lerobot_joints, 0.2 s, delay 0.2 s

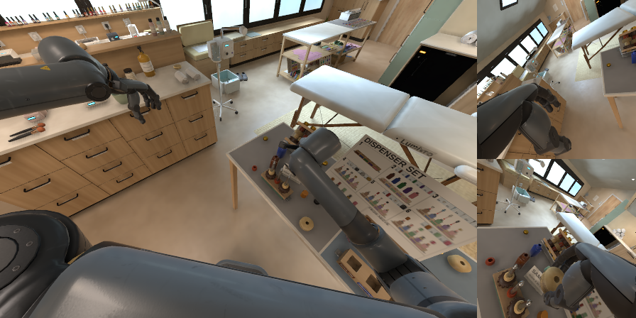R joints 17 31 -35 122 5 -96 59, 530 -152 1089, 0 0 -100, 97 -24 0, 46, tips 17 16 124, 26 78 125, 6 79 125, -15 73 121. L joints 77 116 -81 128 86 -45 32, 520 391 1244, 0 0 -100, -100 8 0, 62, tips 16 -7 124, 27 -86 125, 6 -86 124, -16 -86 121. Torso joints 831. Base. Camera 124 13 1578, 60 10 -79, 17 -99 0
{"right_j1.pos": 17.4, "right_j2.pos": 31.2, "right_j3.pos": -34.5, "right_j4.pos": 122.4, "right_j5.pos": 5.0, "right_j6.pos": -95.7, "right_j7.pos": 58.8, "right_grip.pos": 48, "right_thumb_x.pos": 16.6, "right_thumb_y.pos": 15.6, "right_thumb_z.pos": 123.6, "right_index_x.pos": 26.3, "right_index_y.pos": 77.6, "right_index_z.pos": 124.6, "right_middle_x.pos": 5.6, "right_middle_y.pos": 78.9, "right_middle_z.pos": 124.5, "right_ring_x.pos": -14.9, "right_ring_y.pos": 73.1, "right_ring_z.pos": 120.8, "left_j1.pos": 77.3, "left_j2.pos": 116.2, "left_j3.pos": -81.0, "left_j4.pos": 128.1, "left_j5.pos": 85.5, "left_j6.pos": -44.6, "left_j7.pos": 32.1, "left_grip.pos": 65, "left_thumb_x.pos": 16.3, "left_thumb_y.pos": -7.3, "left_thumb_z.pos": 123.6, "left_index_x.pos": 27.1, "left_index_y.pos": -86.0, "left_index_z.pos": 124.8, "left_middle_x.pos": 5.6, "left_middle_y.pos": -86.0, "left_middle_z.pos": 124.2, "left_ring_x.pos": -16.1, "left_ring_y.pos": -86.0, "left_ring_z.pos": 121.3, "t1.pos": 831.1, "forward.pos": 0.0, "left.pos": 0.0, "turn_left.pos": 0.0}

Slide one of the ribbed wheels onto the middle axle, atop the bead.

{"right_j1.pos": 18.0, "right_j2.pos": 29.2, "right_j3.pos": -38.7, "right_j4.pos": 119.9, "right_j5.pos": 2.7, "right_j6.pos": -94.0, "right_j7.pos": 61.1, "right_grip.pos": 32, "right_thumb_x.pos": 17.7, "right_thumb_y.pos": 29.4, "right_thumb_z.pos": 121.6, "right_index_x.pos": 25.5, "right_index_y.pos": 69.9, "right_index_z.pos": 123.5, "right_middle_x.pos": 5.6, "right_middle_y.pos": 73.3, "right_middle_z.pos": 123.4, "right_ring_x.pos": -15.2, "right_ring_y.pos": 73.0, "right_ring_z.pos": 120.8, "left_j1.pos": 77.2, "left_j2.pos": 116.2, "left_j3.pos": -81.1, "left_j4.pos": 128.2, "left_j5.pos": 85.4, "left_j6.pos": -44.5, "left_j7.pos": 32.2, "left_grip.pos": 65, "left_thumb_x.pos": 16.4, "left_thumb_y.pos": -7.1, "left_thumb_z.pos": 123.6, "left_index_x.pos": 27.5, "left_index_y.pos": -86.1, "left_index_z.pos": 124.8, "left_middle_x.pos": 5.6, "left_middle_y.pos": -86.9, "left_middle_z.pos": 124.3, "left_ring_x.pos": -15.9, "left_ring_y.pos": -85.6, "left_ring_z.pos": 121.3, "t1.pos": 831.9, "forward.pos": 0.0, "left.pos": 0.0, "turn_left.pos": 0.0}
